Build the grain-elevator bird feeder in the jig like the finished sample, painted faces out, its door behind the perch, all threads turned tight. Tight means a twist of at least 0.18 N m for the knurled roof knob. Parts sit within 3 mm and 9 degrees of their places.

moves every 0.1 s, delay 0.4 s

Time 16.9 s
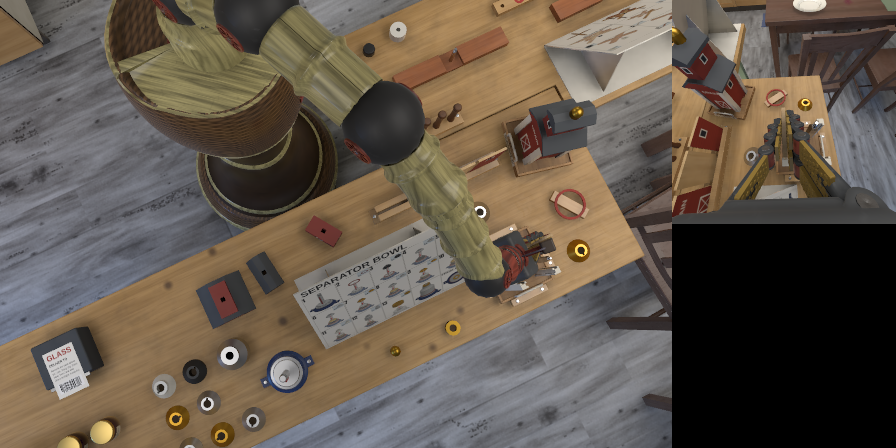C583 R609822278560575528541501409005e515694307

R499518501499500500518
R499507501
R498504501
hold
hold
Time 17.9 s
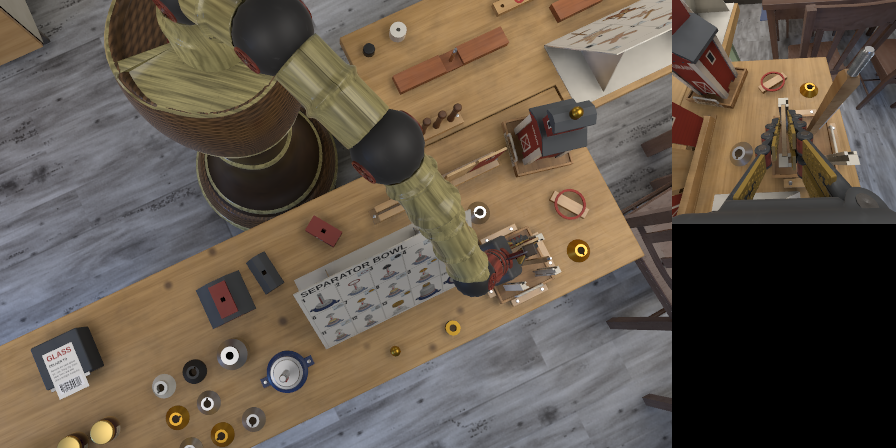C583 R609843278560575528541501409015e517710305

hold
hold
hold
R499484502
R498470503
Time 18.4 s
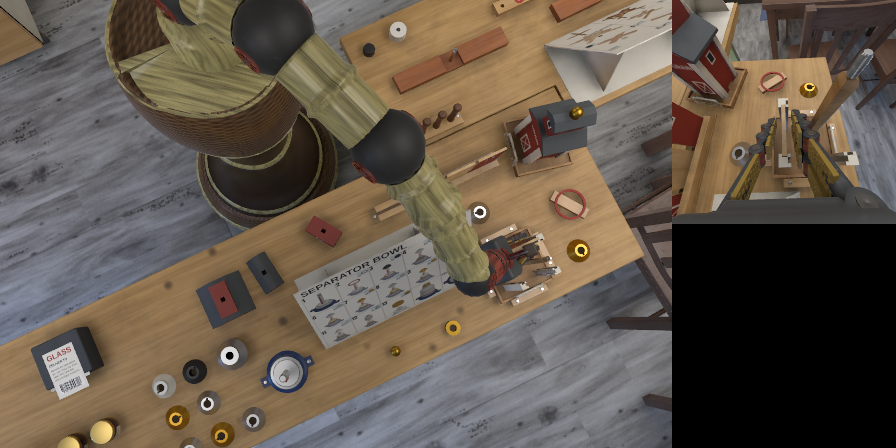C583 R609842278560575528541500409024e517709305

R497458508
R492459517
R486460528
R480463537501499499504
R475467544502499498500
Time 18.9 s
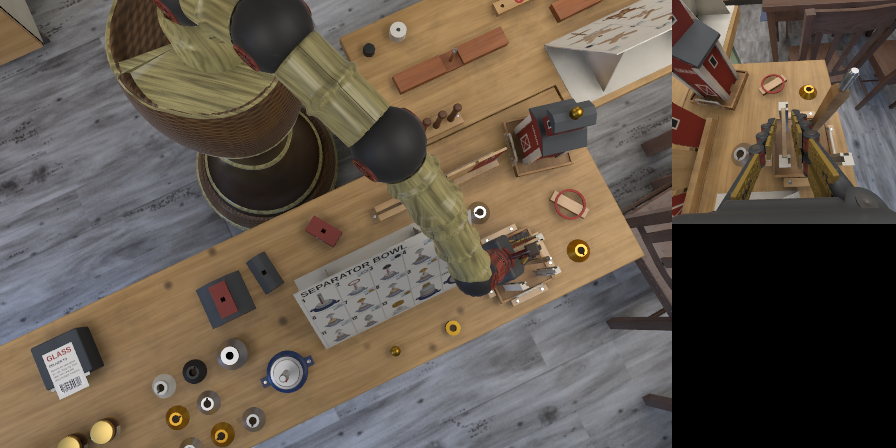C583 R609836278561575527541500409024e516701306

R471472546
R467477545502499498500
R463482543502499498500
R458489540502499498500
R455494536502500498500
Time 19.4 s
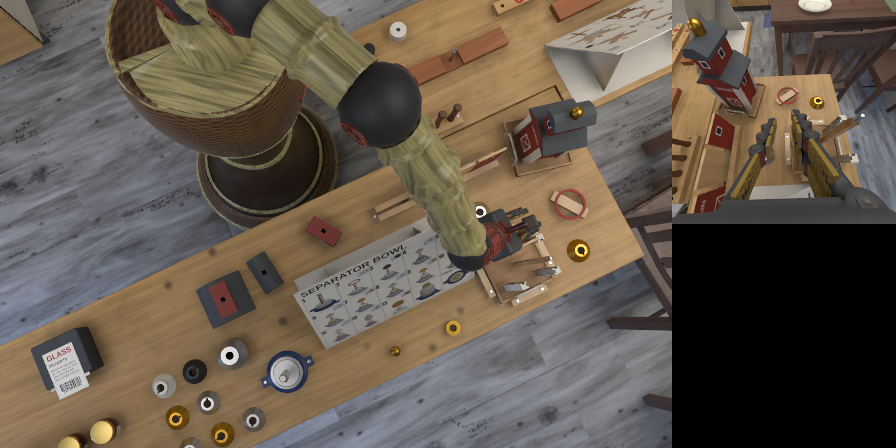C583 R602819291562574527541500409024e511683314

R451503530502499497500
R449511522
R449522511502499498500
R453528502502500498500
R461533495501500498500
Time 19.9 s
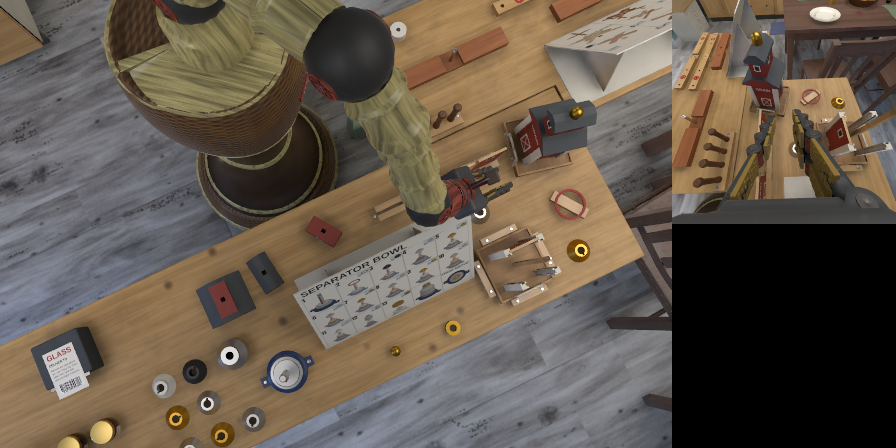C583 R583812312564571529541500409028e501669324

R471532492
R483526494500500499500
R491517499
R498507501500500500500
hold
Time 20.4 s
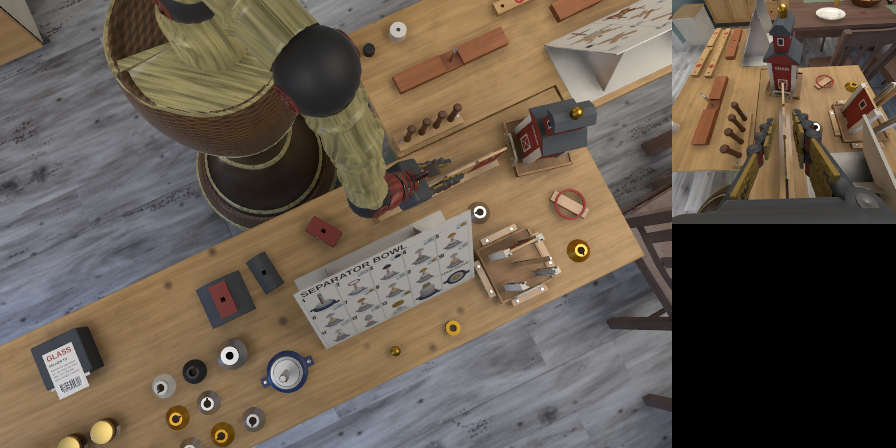C583 R560823317567567531541500409028e493676318

hold
hold
R499498500
hold
hold
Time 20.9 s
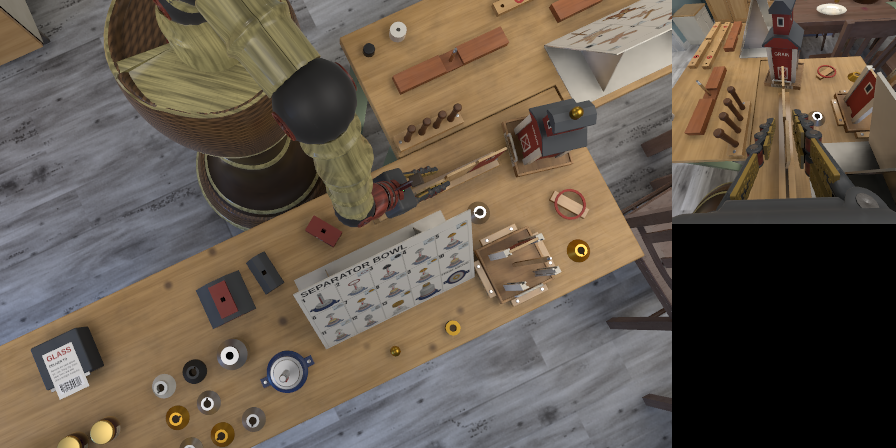C583 R556831315568567531541500409028e492683314

R500498500
hold
hold
R499499501
hold
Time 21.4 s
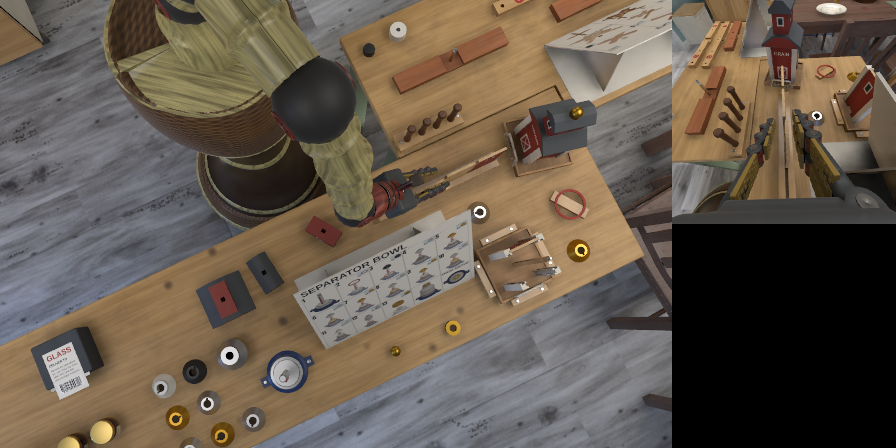C583 R556831315568567531541500409028e492683313

hold
R500506501
R500515501
R500522502500500501500
R500521502500500501492
R499516502
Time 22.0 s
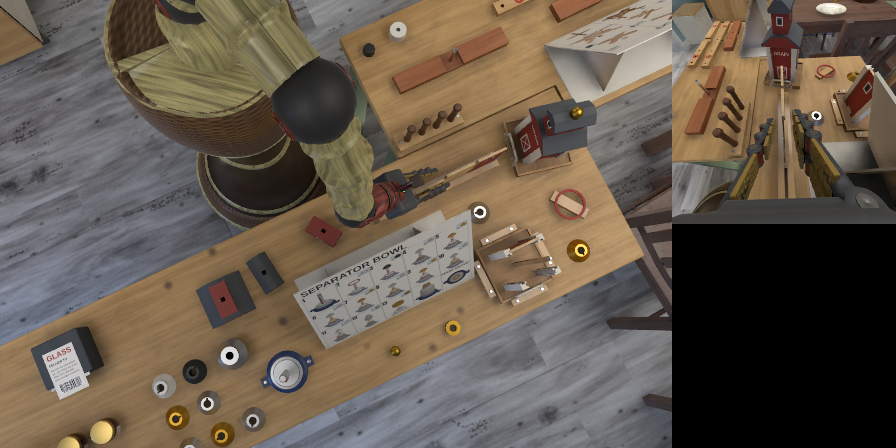C583 R556831314568567531541500409028e492684313

R498510502499500500472
R498505503
hold
R499500502
hold
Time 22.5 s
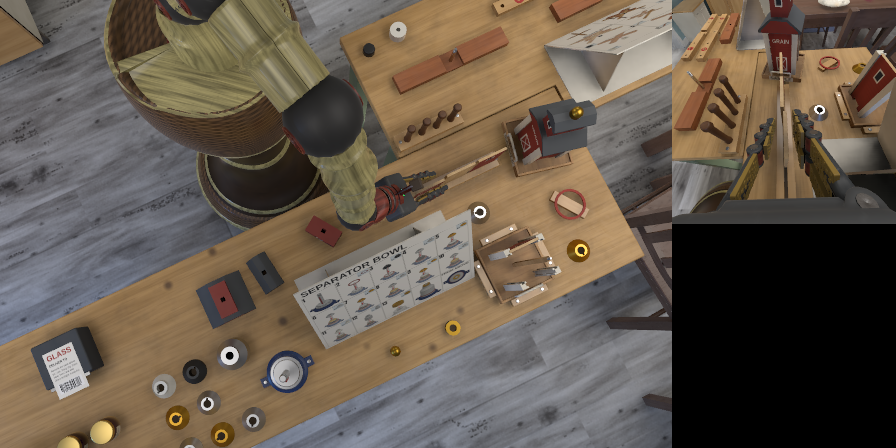C583 R556842314567567531542501409026e494693311

hold
hold
hold
hold
R498483502
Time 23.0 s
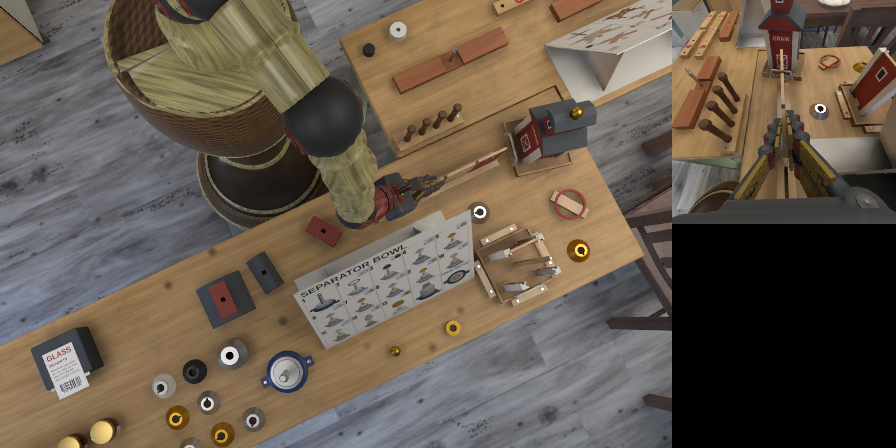C583 R556843315567567531542500409005e494693311

R499465501
R500444500
R501435500
R504429498
R507429496
R510431492
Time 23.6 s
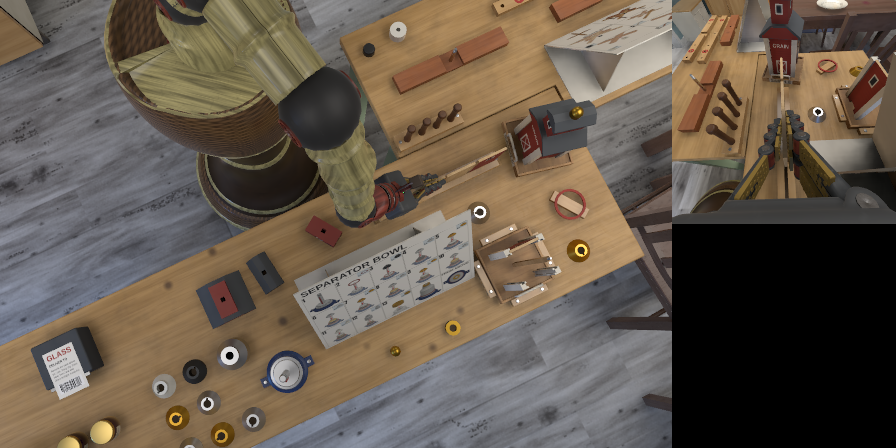C583 R556831314567568530541500409005e492683314

R513432489
R518434485
R522435481501500499500
R527440476
R532444472
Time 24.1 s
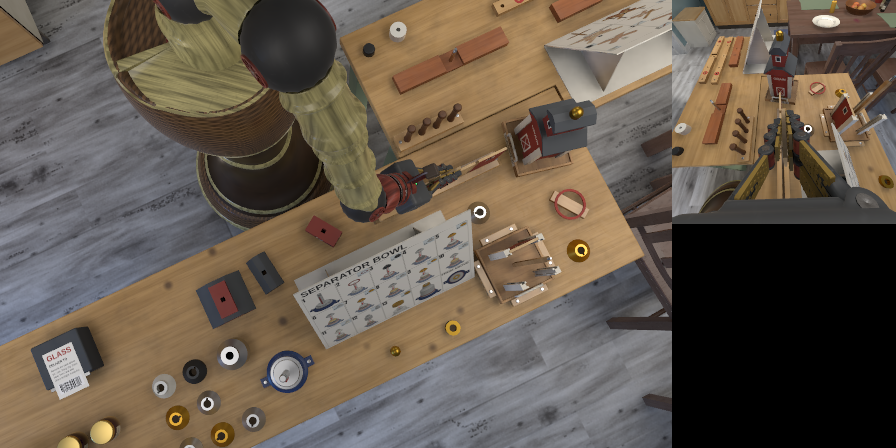C583 R559801312567568530541500409005e486660322

R538453468
R542461464
R546471460
R548478458
R549489457
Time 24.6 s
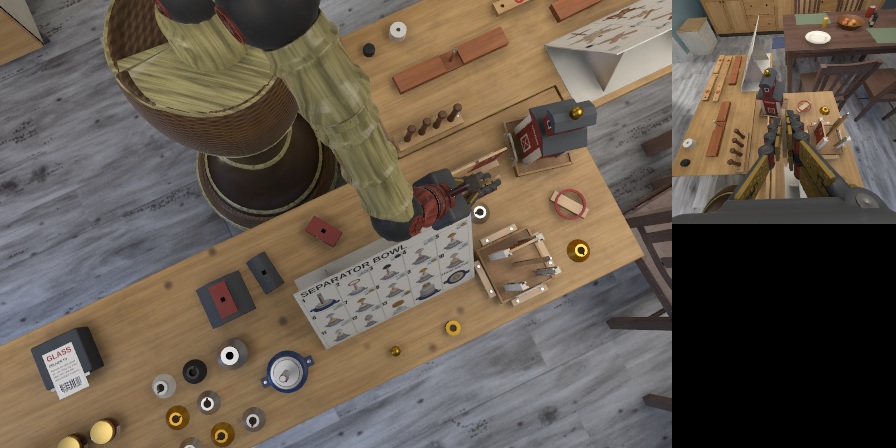C583 R574770298567567531541501409005e482643328

R549497457
R549508457
R547516459
R541528464
R534537471
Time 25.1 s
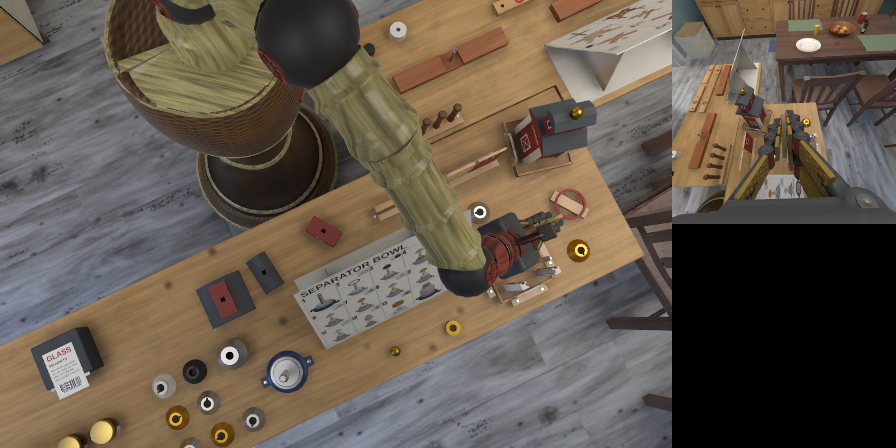C583 R599762276567568532542502409005e494652317

R521549482
R510556493
R501559501
R497555504
R496544504
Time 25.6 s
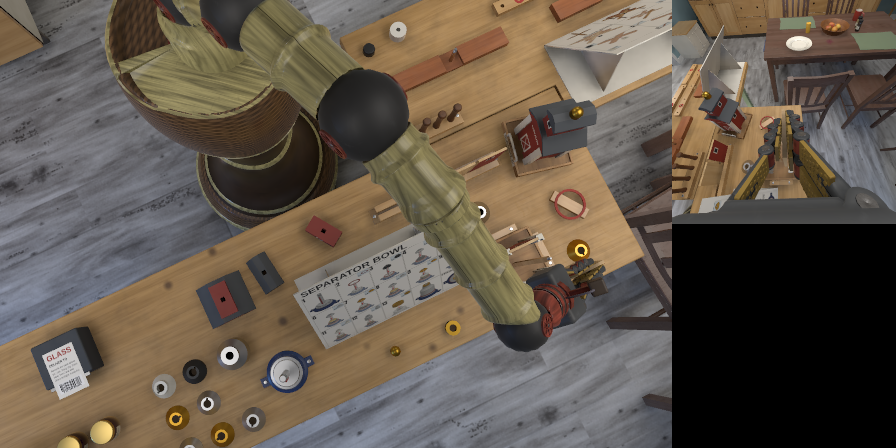C583 R617775259566568532542502409005e506672306

R497531503
R498515502
hold
hold
hold
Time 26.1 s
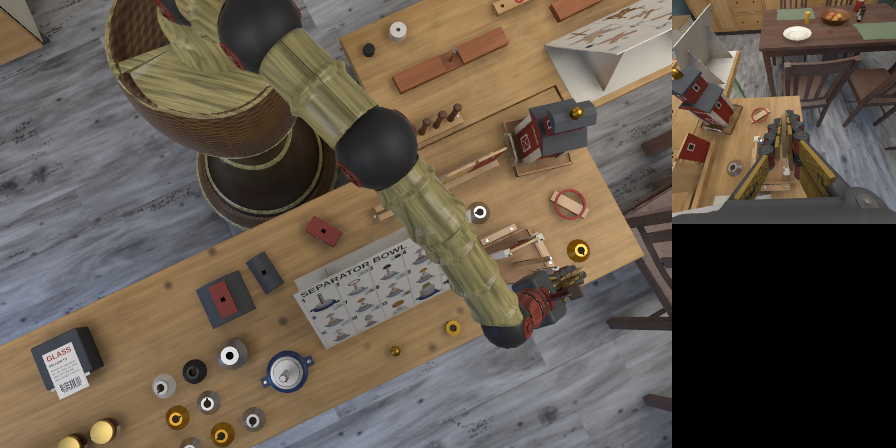C583 R618801258568567531541501409005e511692300

hold
hold
hold
R499498502
hold
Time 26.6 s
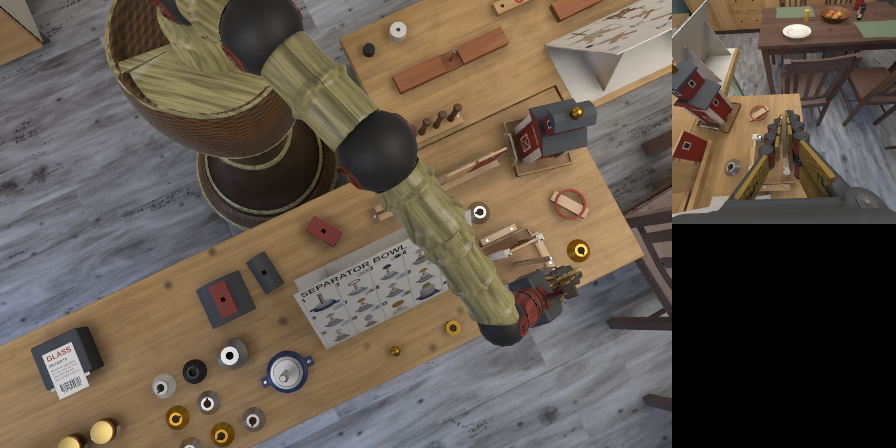C583 R618804259568567531541500409005e512695300

hold
R499499502
R499501503
R499503503
R498504502
R498504501
R498504501
R499502502500501500500
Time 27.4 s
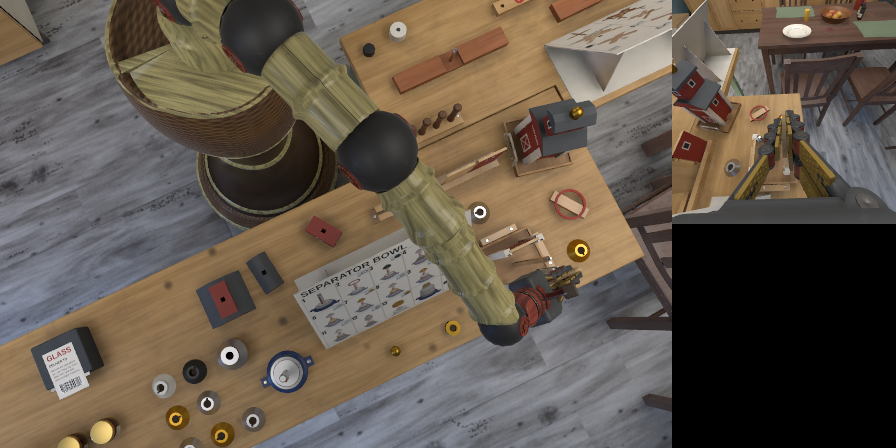C583 R618805259568567531541500409005e512695300

hold
hold
hold
hold
hold
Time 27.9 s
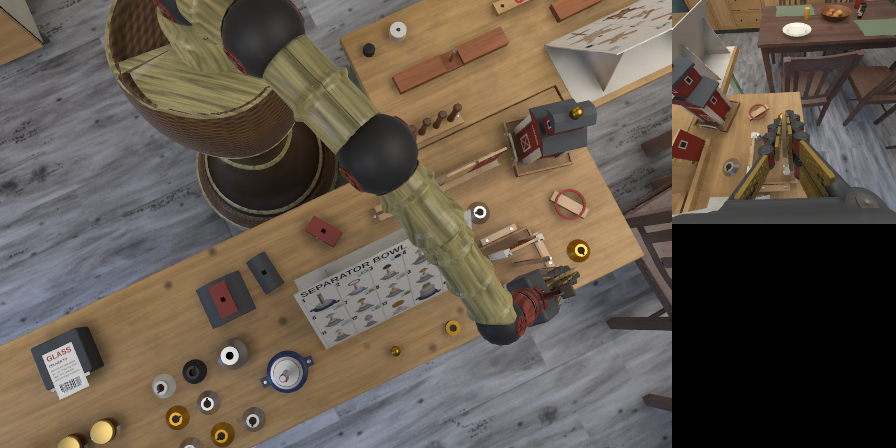C583 R618808259568567530541500409005e512697300

hold
R498497502
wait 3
R499508502
R499519502
R499532503
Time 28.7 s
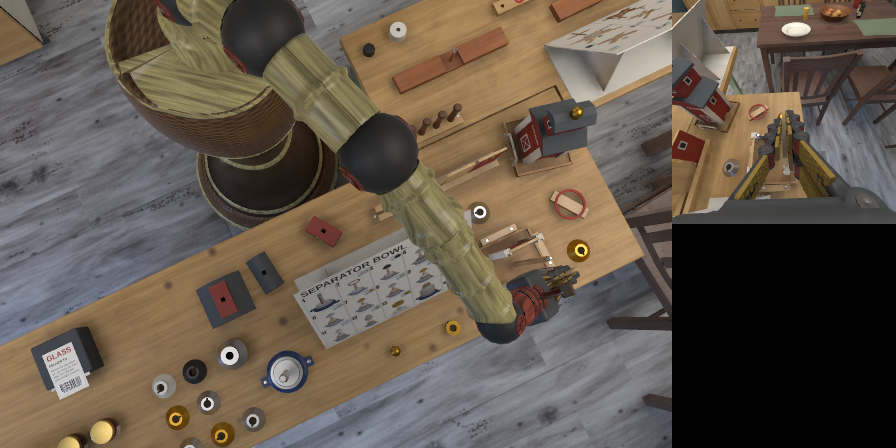C583 R618807259568567530540500408005e512697300

R499537502
R499539502
R499539502
R499538502
R499537502
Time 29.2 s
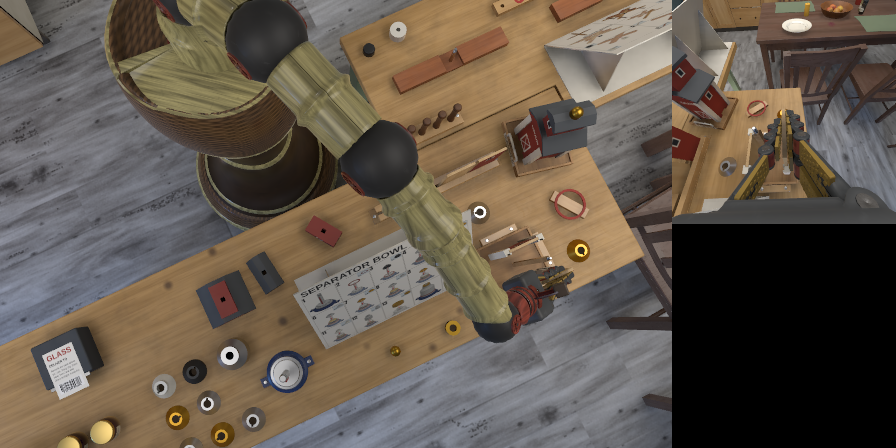C583 R618817259568567530541500409005e513702299

R499528502
R498518502500500500518
R498507501
R498503501
hold
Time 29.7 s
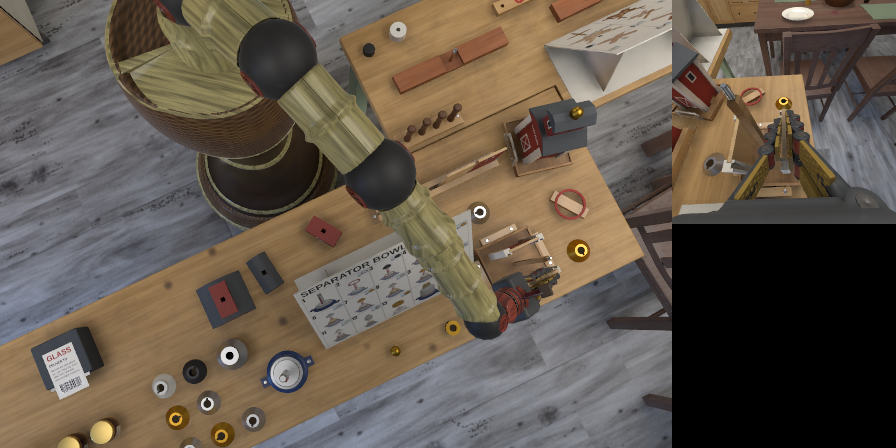C583 R618837259568567531541501409005e515720297

R499498502
hold
hold
hold
hold
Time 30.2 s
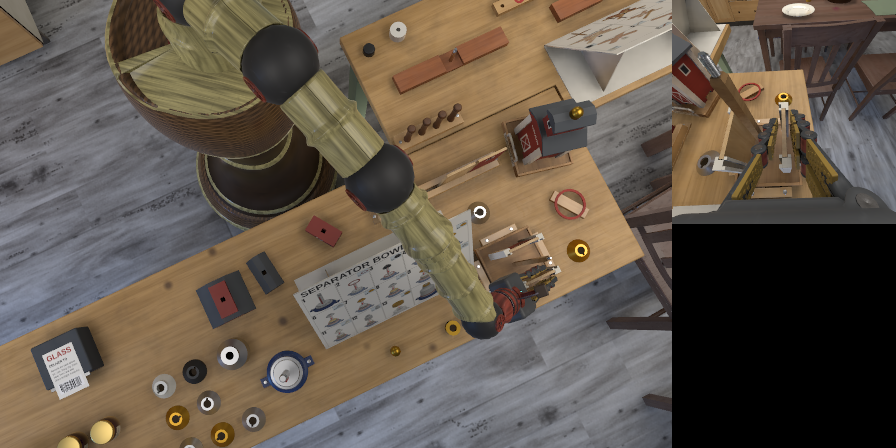C583 R618841259567567531541501409023e515726297

hold
R499484502
R499469502
R501450500
R500444501500500500504
R500438503
R497440508
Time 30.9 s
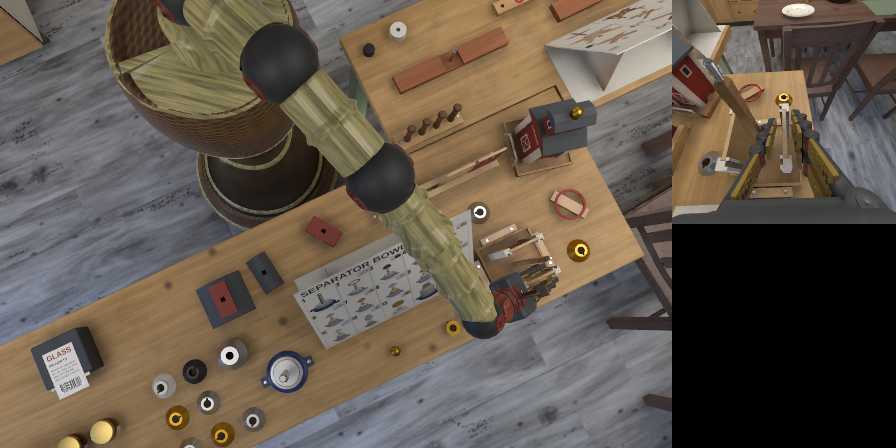C583 R618838259568567531541501409024e515725297

R491445518500499500500
R484453528
R476464539
R470474545
R467487549
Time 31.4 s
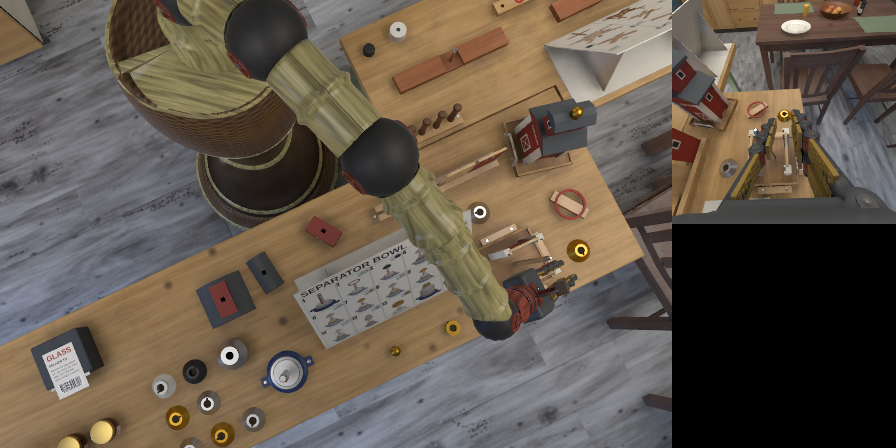C583 R618811260568567530540500408025e513701299

R466495550
R466505550
R466509549
R466515548
R467518547
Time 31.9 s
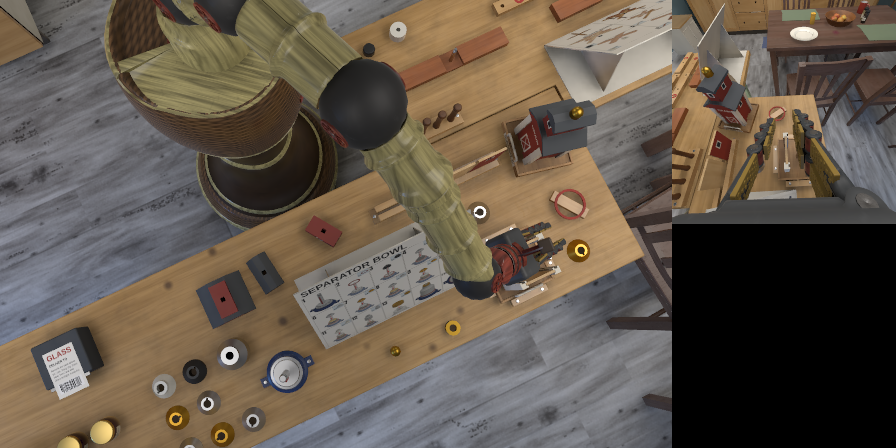C583 R605798280568567529540499408028e507676310

R467523545
R468526543500499500500
R470532540
R473536537
R478539531
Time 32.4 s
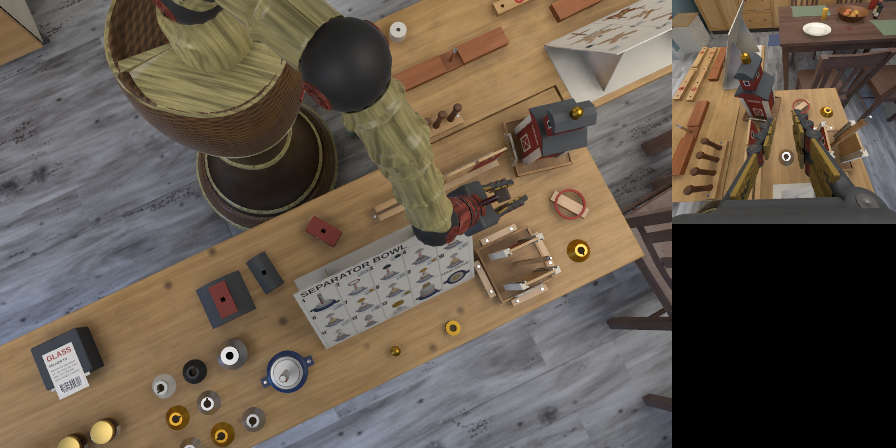C583 R589805304568567530540500408028e501668319

R484538523
R490532513
R494523505
R498511501
R498503501
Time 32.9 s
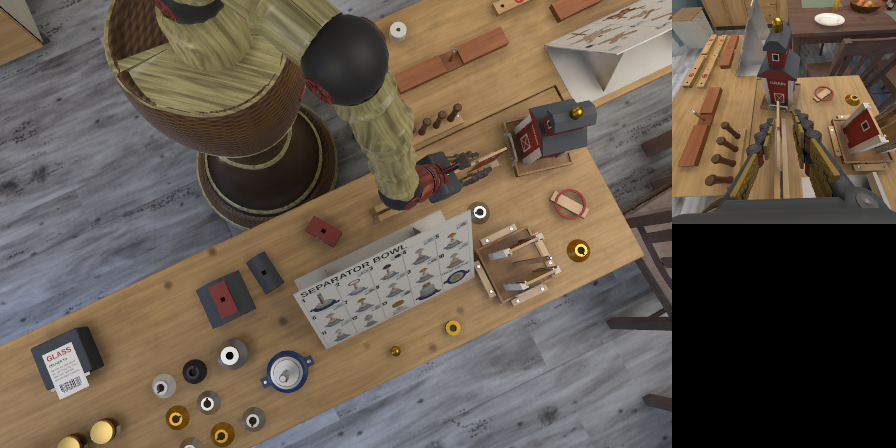C583 R576823322568567530541500409028e502676323

hold
hold
hold
Re498502504
hold
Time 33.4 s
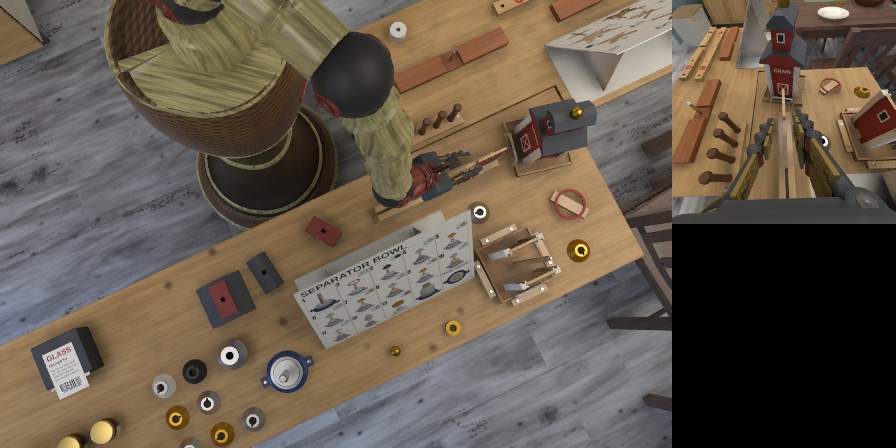C583 R575831324568567531541500409028e504685322

hold
R500506501
R501515501500499501500
R501522501
R500521500500500500492
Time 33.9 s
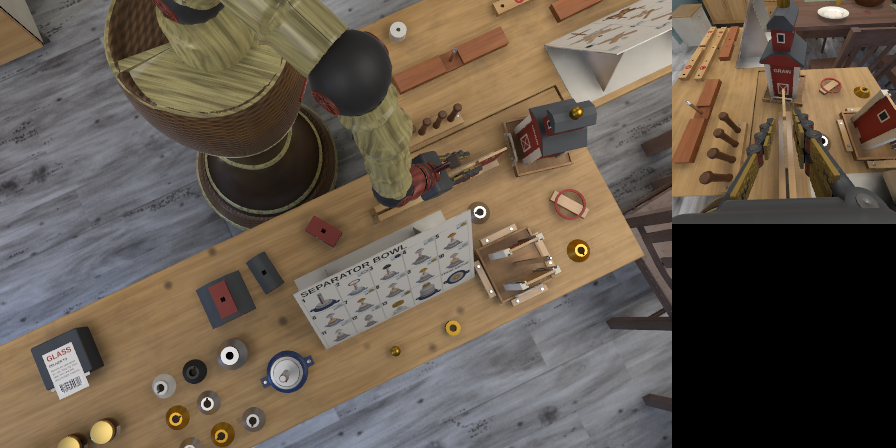C583 R575831324568567530541500409028e503685323

R499516501
R498510501499500500472
R498504501499500500500
hold
R499500501
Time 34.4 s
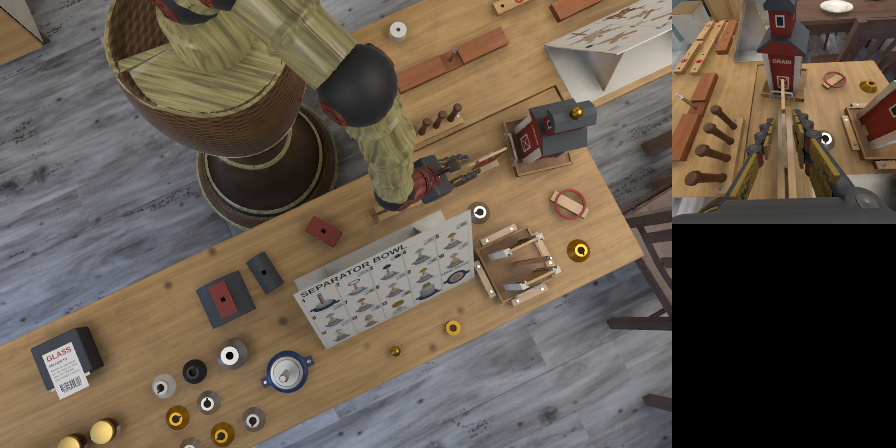C583 R575840324567567531542501409028e506692321

R500499501
hold
hold
hold
hold
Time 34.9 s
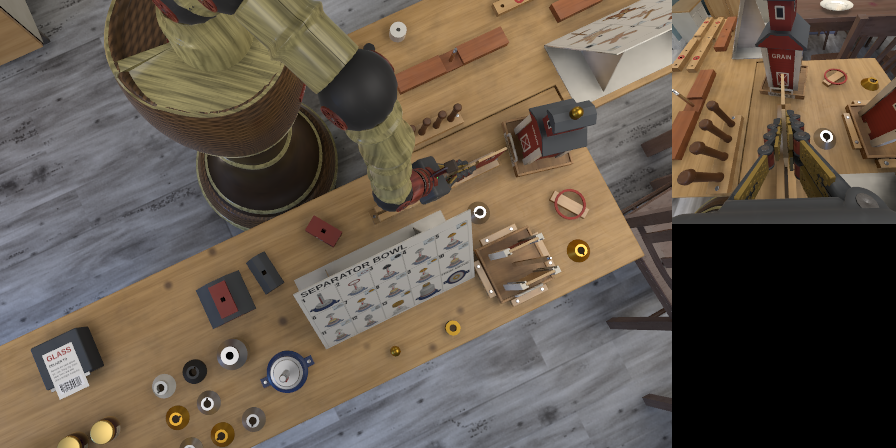C583 R575842324567567531542500409005e506695321

hold
R499486502
R500471501500501501500
R504456498499508503500
R509450494498515505500
R517450488498521507500
R525455482498525508500
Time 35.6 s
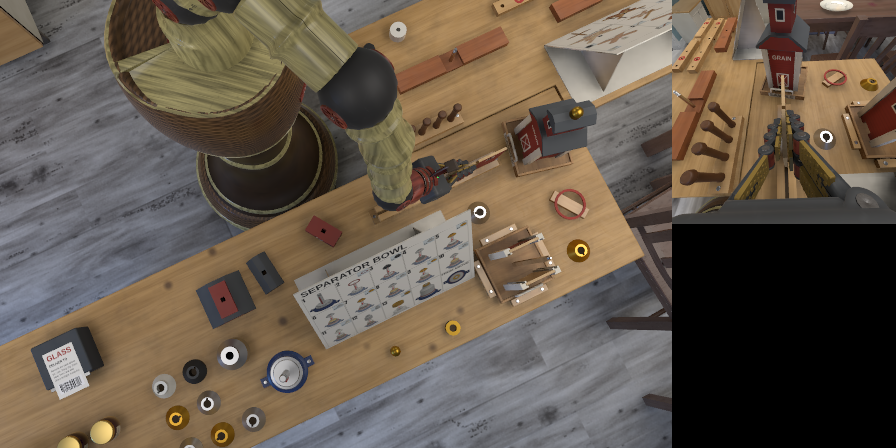C583 R575840324567567531541500409005e506694321

R530462477499527508500
R532466473499528507500
R531469470500528506500
R530472470500528505500
R528475471501527503500
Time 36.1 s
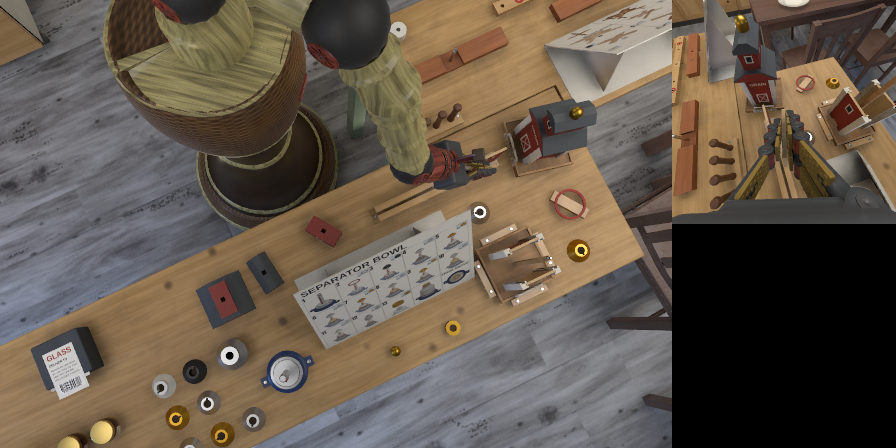C583 R583818318566575508511501401005e502671333

R526479473500526502500
R525481473500524500500
R523483475499523499500e487543517
R523483473498522497500
R528484465496525496500
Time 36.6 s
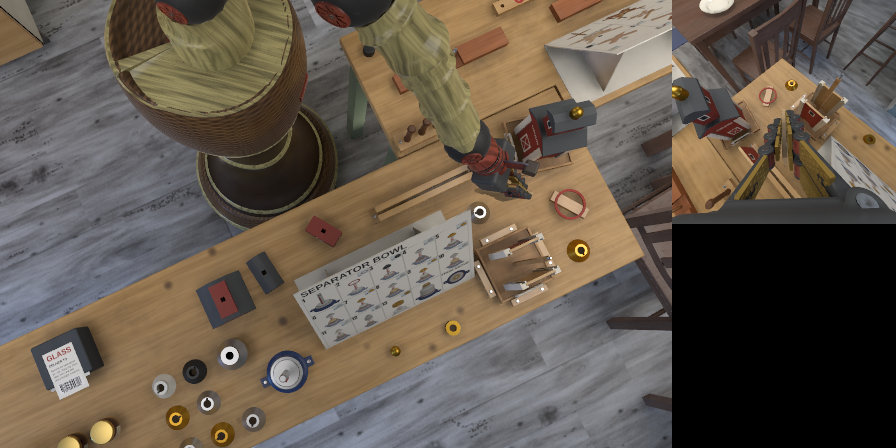C583 R599804301555581478461501408005e502666346

R532485460495527494500
R531492460493527493500
R529497460491526493500e534544495
R522504467492521494500
R516509476493516495500
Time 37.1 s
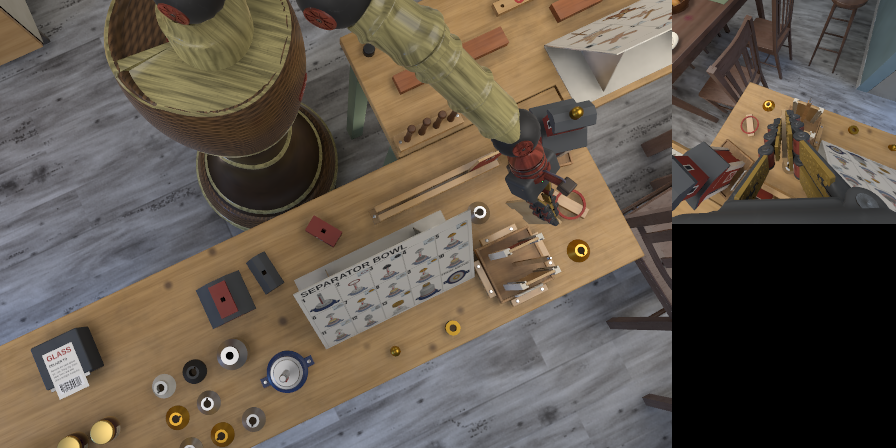C583 R611798289545579458432501427005e499680351

R506514487495511496500
R501512494496506497500
R498508499498503498500
hold
hold
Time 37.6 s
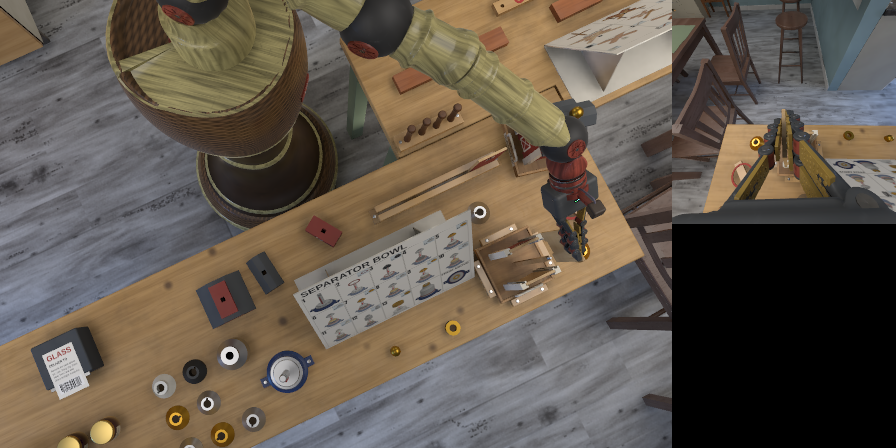C583 R623801272532570436410501456005e512699349

hold
hold
hold
hold
R498498499
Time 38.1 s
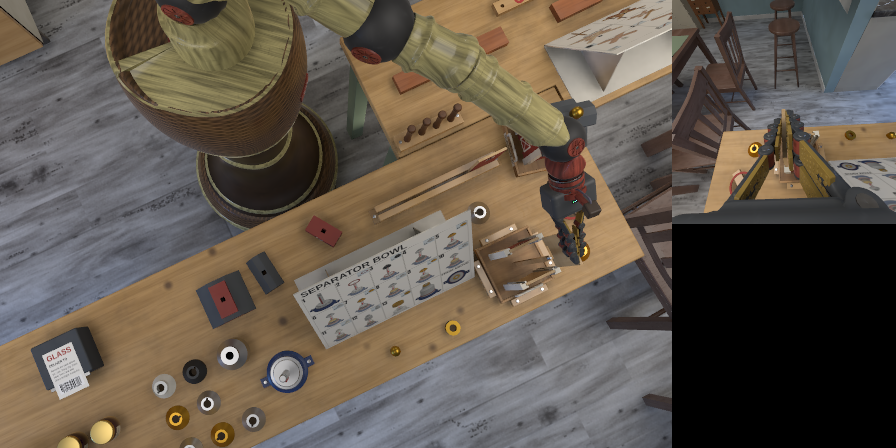C583 R623804272531567433409502460005e514706350

hold
R499499499
hold
hold
hold
R498498500499500501500
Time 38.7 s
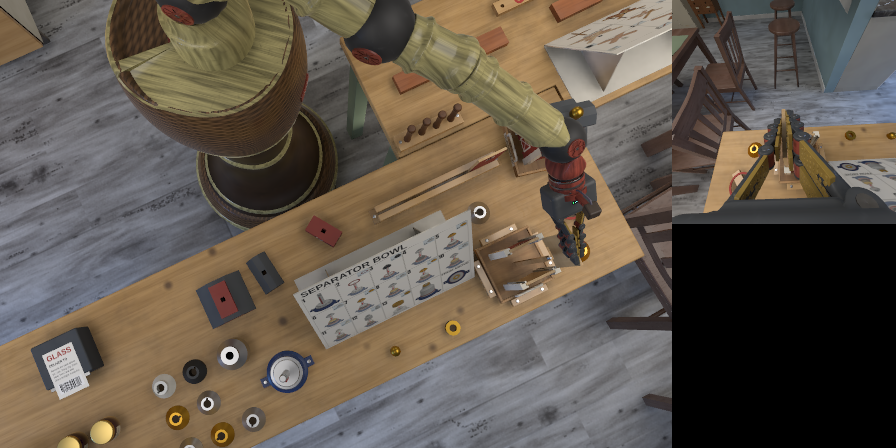C583 R623804271531567433409502460005e514706349

R497499501
R498502501499500501500
R498503501
R498504501
R499503501
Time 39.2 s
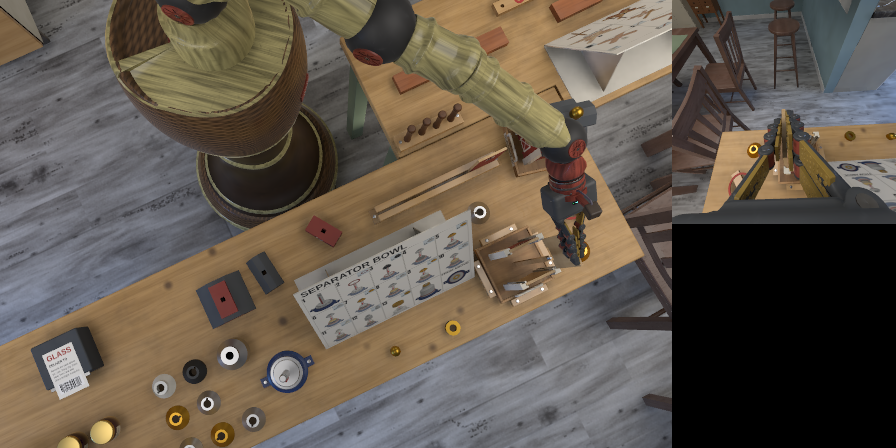C583 R623804271530567432409501460005e514706349

hold
R498499500
hold
hold
R499500500
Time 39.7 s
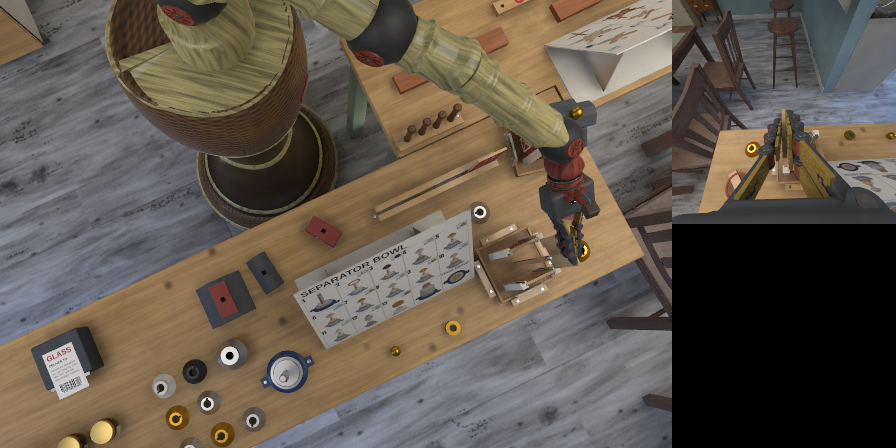C583 R623807272530567432409500460005e515708349

R499509500
R499520500
R498530500
R499536500
R498539501
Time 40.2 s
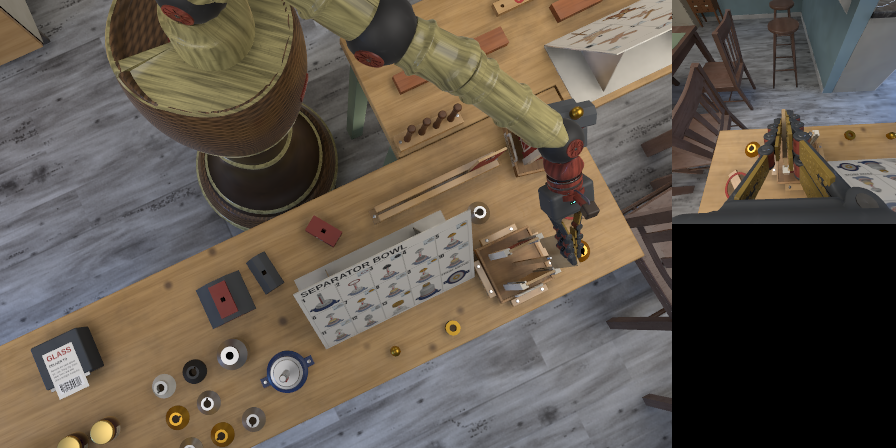C583 R623808271530567432409500460005e515708349

R498539501
R498538501
R498537500
R498529501
R498518501500499500518
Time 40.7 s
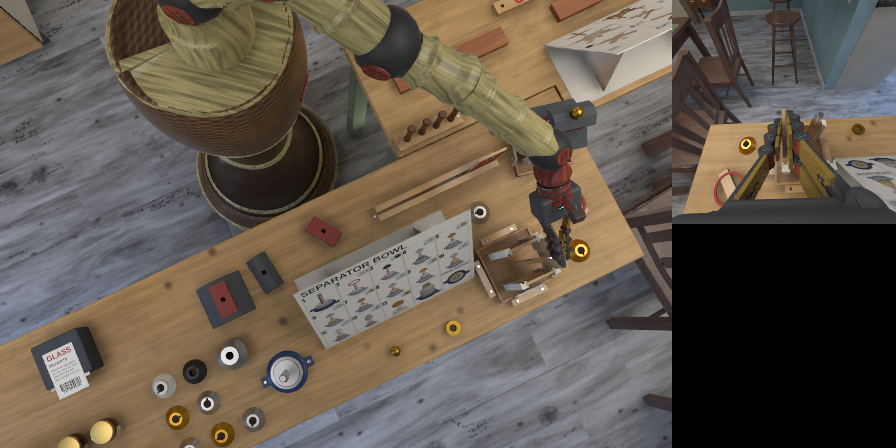C583 R623825271529567432408500460005e518719348

R499506501
R498502500
hold
hold
hold
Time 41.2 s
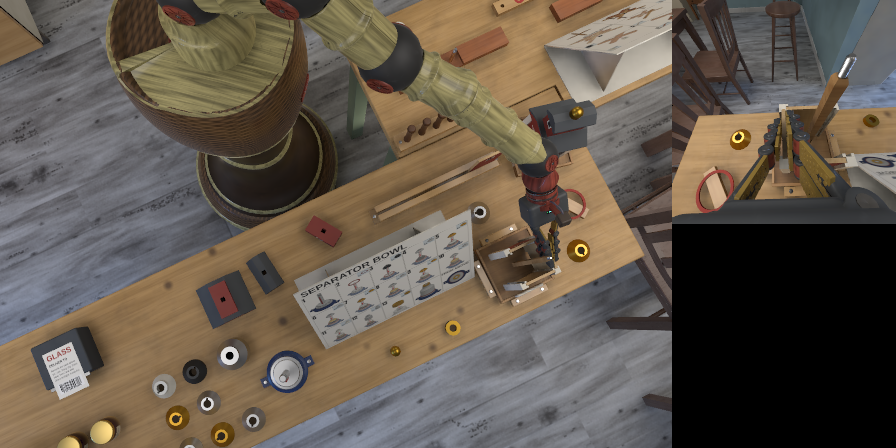C583 R623840271530567432409499459005e520732348

hold
hold
hold
hold
R498485501
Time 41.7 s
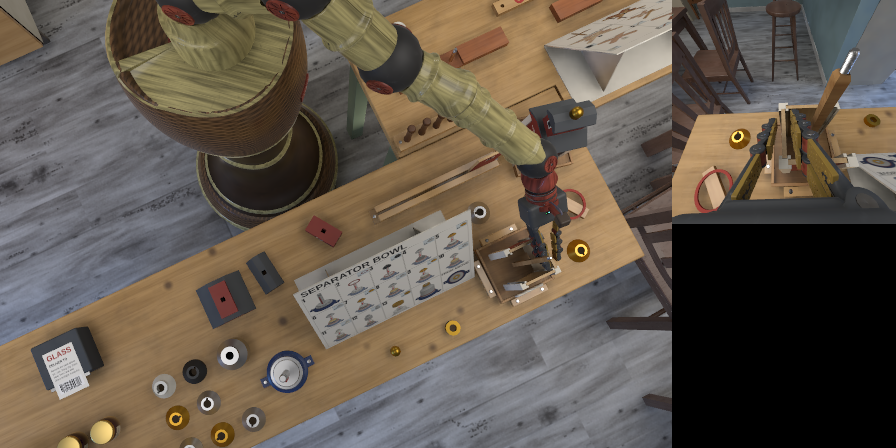C583 R623841271530567432409499459024e520733347

R498471501500499500500
R500456503502494500500
R499453507504487502504
R498452516505481503500
R496457526506477505500
R494465536507475506500
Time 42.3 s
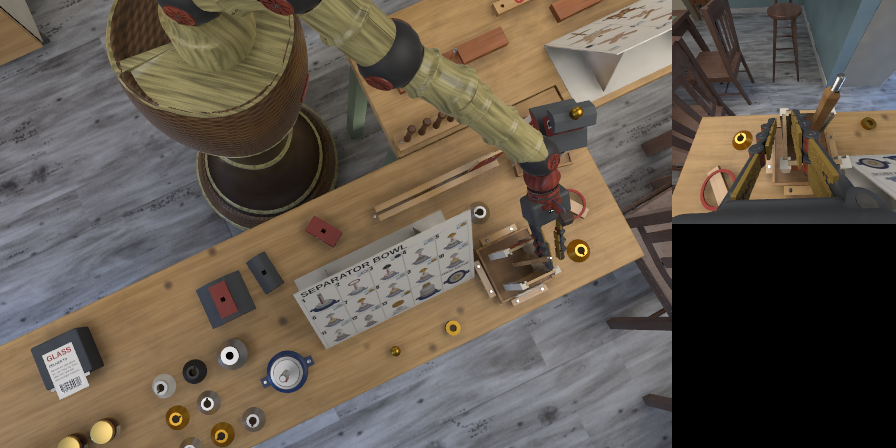C583 R623834272531567433409500458024e519728348

R492473541506474506500
R487483543505473506500
R483490544504473505500
R480495543504473505500
R477499543503473504500
